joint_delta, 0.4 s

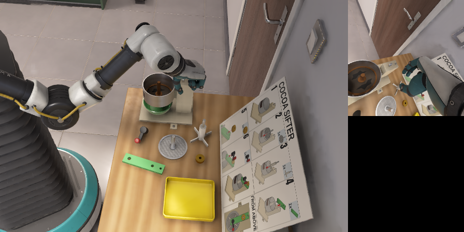R joints 39 14 89 18 -89 -6, 601 -312 199, 1 -1 -100, 99 11 1, 27, tips 15 26 124, 24 68 125, 7 68 125, -10 40 64, -22 40 58. Torso joints 404. Base. Camera 244 -880 924, 30 53 -79, 90 -44 4

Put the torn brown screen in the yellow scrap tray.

R424386620431449462500t500500500i500500500m500500500r500500502l500499502 B500500500
